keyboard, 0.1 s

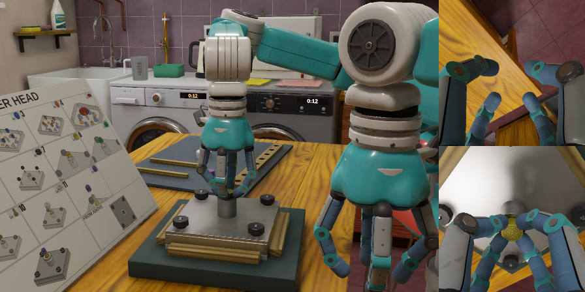R 10 278 718, -1 100 0, 97 1 -23, 15, tips 0 -14 122, 15 0 122, 0 15 122, -14 0 122. L 145 238 403, -1 100 0, 98 1 -20, 38, tips 0 26 123, 26 0 123, 0 -26 123, -26 0 123. Base. Camera 383, 0 27 96, 100 1 0

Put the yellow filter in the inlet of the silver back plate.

R> x13 thumb 0 -5 2 index 7 0 3 middle 0 8 3 ring -8 0 3
